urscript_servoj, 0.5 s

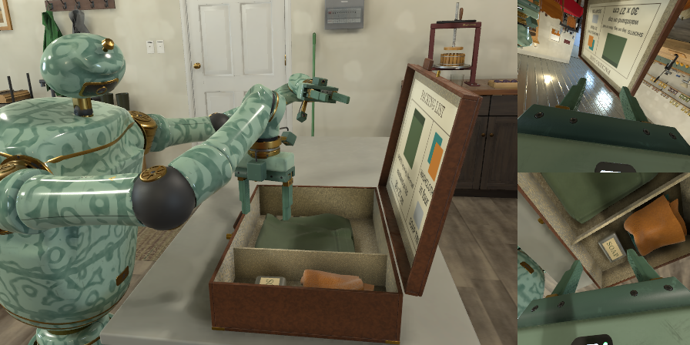R joints 109 13 -74 87 144 -136 -130, 518 -25 191, 0 0 -100, 97 -24 0, 80. L joints 80 62 -31 64 -66 83 106, 637 417 347, 57 -82 -4, 80 57 -18, 60. Torso joints 207. Base. Camera 682 -843 546, -20 93 -31, 98 20 -4
servoj([1.8974, 0.2201, -1.2985, 1.5146, 2.5162, -2.3731, -2.2654]) # right
rq_move(70) # right
servoj([1.3918, 1.0868, -0.5362, 1.1142, -1.1580, 1.4510, 1.8431]) # left
rq_move(115) # left
set_torso([0.207])
set_base([0.000, 0.000, 0.0000])

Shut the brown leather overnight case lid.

servoj([1.8976, 0.2173, -1.2993, 1.5112, 2.5161, -2.3736, -2.2658]) # right
servoj([1.3928, 1.0857, -0.5369, 1.1096, -1.1583, 1.4542, 1.8398]) # left
set_base([-0.007, 0.099, -0.1192])
